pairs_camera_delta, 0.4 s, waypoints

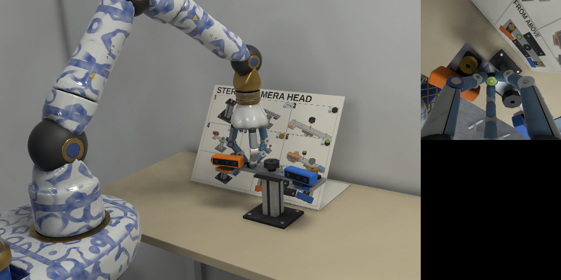R 101 50 1343, 7 95 31, 92 6 -40, 17, tips 0 -15 145, 15 9 146, -14 8 146. Base. Camera 603, -7 -95 -30

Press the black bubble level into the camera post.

position x=+0 y=+0 z=+0 rotation rx=+0.0 ry=+0.0 rz=+0.0 grip=+7 thumb thumb_x=+0 thumb_y=-4 thumb_z=+0 index index_x=+3 index_y=+2 index_z=+1 middle middle_x=-3 middle_y=+2 middle_z=+1
